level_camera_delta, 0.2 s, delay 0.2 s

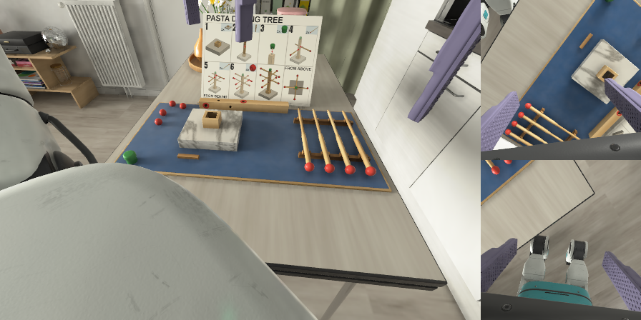R 218 103 127, 0 100 0, 64 0 -77, 128. L -40 79 397, 0 100 0, -64 0 77, 128. Base. Head 50 44. Camera 418, 0 69 72, 100 0 0

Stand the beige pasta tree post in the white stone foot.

R499500501500500500500 L500500500500500500500 B500500414
